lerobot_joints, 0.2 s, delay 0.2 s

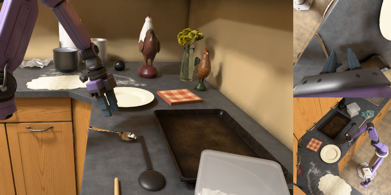R joints 1 -39 20 127 -39 27 109, 434 152 58, 32 -11 -94, 59 80 11, 34. Camera 420 -720 430, 15 93 -34, 99 -14 4
{"j1.pos": 1.4, "j2.pos": -39.3, "j3.pos": 19.6, "j4.pos": 127.4, "j5.pos": -38.8, "j6.pos": 27.2, "j7.pos": 109.2, "grip.pos": 36}

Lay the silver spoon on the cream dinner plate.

{"j1.pos": 4.6, "j2.pos": -38.8, "j3.pos": 17.7, "j4.pos": 131.0, "j5.pos": -41.2, "j6.pos": 24.5, "j7.pos": 108.3, "grip.pos": 36}
